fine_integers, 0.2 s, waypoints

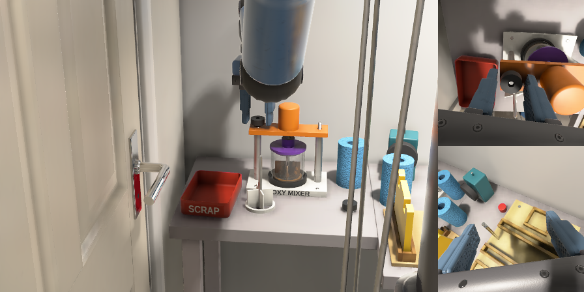R 581 -234 195, 60 49 -63, 63 -78 -1, 94. L 621 295 148, 0 0 -100, -13 -99 0, 38. Base. Camera -775 181 666, 91 13 -38, 13 -99 -1
58095,-23370,19528,-24515,-8591,-11670,9400,62074,29480,14751,31338,-2065,17,3813,0,0,0

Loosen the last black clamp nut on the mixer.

58077,-23377,19566,-24514,-8593,-11676,9400,62006,29475,14742,30130,-8847,4,3813,0,-6,0
